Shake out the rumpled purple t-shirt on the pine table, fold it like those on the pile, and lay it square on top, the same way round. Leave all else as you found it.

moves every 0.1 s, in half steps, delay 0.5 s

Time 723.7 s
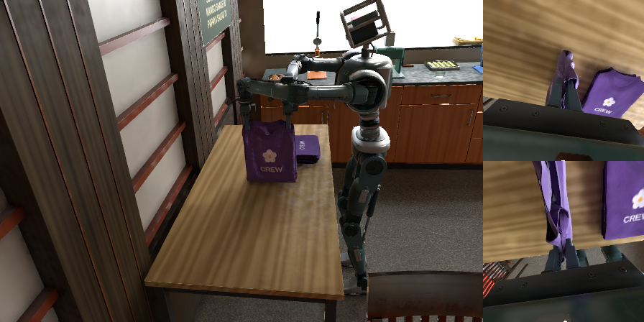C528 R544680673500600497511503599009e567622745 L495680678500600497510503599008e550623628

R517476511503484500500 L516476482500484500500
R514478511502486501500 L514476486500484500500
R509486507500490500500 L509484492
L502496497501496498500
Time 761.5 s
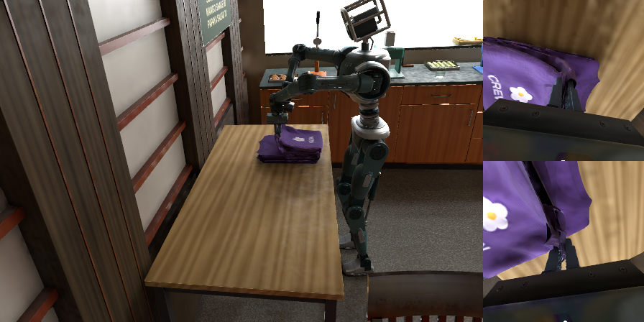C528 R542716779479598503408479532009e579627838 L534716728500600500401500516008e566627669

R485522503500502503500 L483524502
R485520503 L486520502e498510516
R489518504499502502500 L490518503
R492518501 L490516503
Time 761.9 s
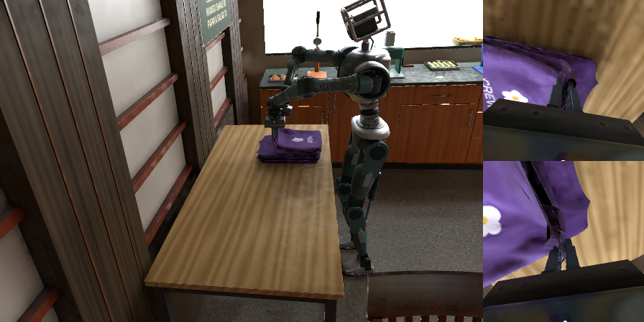C528 R538721780477597503409477534009e578630837 L530721729500600500401500516008e565631671

R492518501500504503500 L492518501
R490518503 L489520501
R490518503500502503500 L490518503
R490518503499502502500 L490518503
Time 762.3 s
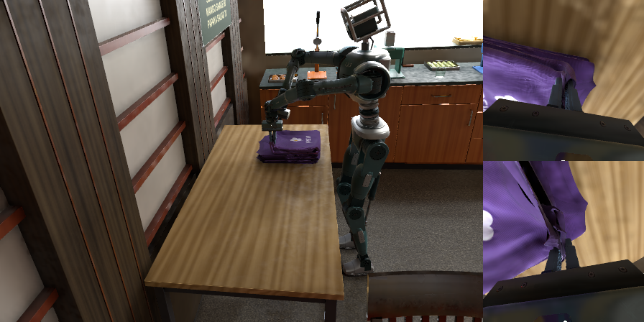C528 R535726780476597504409476535009e577634835 L527726729500600500401500516008e565635675

R490516503499502502500 L492518501
R493510502 L494512501
hold
hold
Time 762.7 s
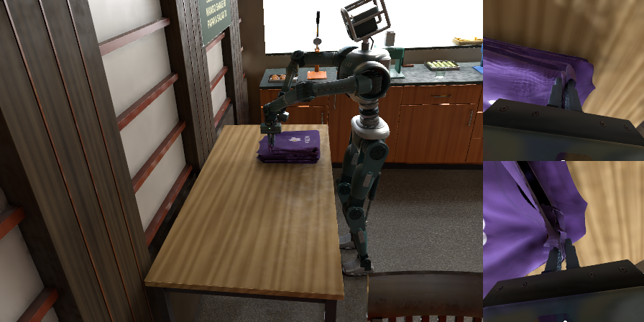C528 R533730781475597504410475537009e576636834 L525730730500600500401500516008e564639677

hold
hold
hold
hold
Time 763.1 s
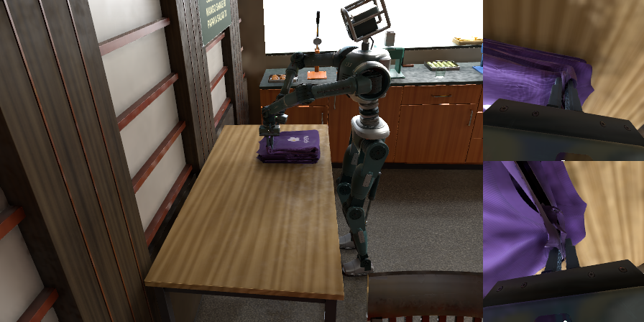C528 R531734781474596503411475538009e576639833 L523733730500600500401500516008e564642679

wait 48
R496502499500504500500 L497502500499500504500
R492502501500506500500 L494504501501500508500
R492502501500506500500 L493504502503498510500
R492502501 L492504501503498510500
hold
L497502500500500503500
hold
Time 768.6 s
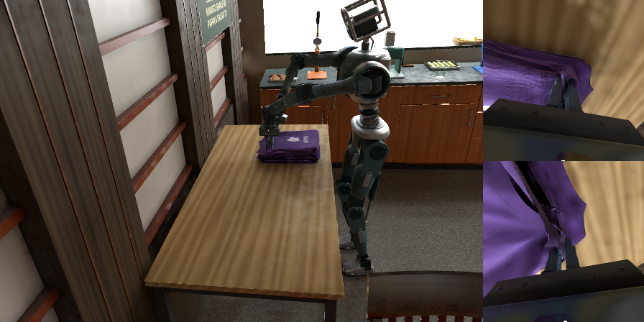C528 R531734781474597504412475540009e576639833 L523733730497600500401497516008e564641679

R499502502500502500500
hold
hold
R494500501499502502540 L494500501500500503540
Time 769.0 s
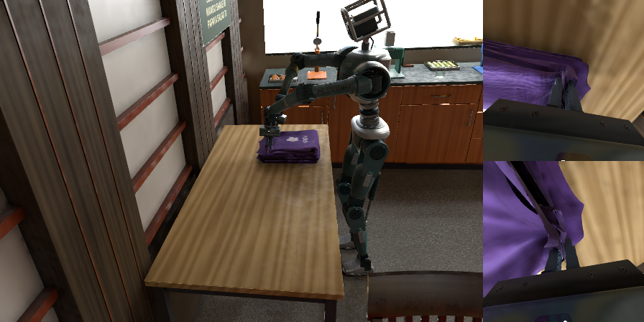C528 R530734781475597504412475541009e576639832 L522734731492600502401492515008e564641678

R489498501499504502540 L490500500499500504540
R489498501500504500540 L487500500499500504539
R490498500500504500532 L489498501
R490496500497504500500 L490498503502500504500
R489496501497506500500 L490498503501500506500
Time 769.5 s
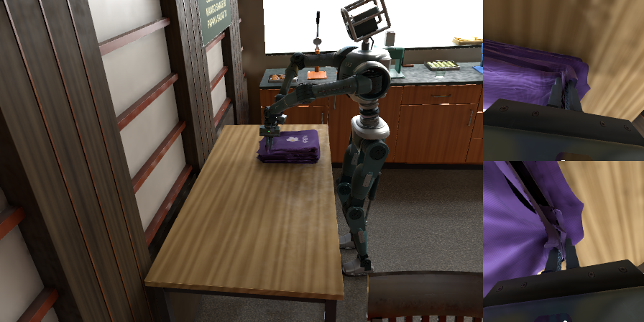C528 R530734782475597504413475542009e576639832 L522734731492600502402492515012e564641678

R490498503 L489498501
R492498501500504500500 L489498501500500503500
R490498503499504502500 L490498503502500504500
R489498501499506502500 L489498501501500506500
